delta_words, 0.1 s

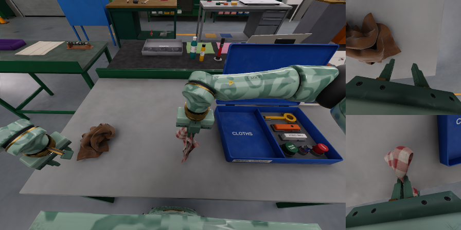R 67 402 242, -1 100 0, 100 1 -9, 4. L -432 482 184, -21 97 12, -46 1 -89, 46. Base. Head 2 50. Camera 565, 0 77 64, 100 0 0

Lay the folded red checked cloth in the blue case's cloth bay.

R right 47 up 5 away 32 ccw 1 open 1 L right 0 B500500500
